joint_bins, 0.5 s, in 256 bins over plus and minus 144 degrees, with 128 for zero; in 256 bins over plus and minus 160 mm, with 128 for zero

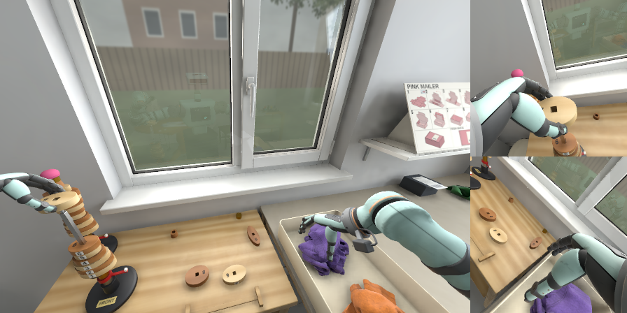R joints 39 60 -15 121 100 -93 52, 461 -198 222, -10 18 -98, 87 50 0, 77, tips 12 -5 105, 18 84 105, 4 84 105. L joints 7 78 42 120 112 -110 105, 421 434 386, 31 -41 -86, -79 -61 0, 49, tips 12 -8 105, 18 -68 105, 4 -71 106. Torso joints 232. Base. Head 3 18. Camera 162 6 628, 90 5 -43, 5 -100 -1

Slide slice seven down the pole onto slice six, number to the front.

128 128 128 128 128 128 128 243 128 128 128 128 128 128 128 128 128 127 125 128 129 126 128 127 108 129 128 128 128 128 128 128 128 128 128 128 128 128 128 128
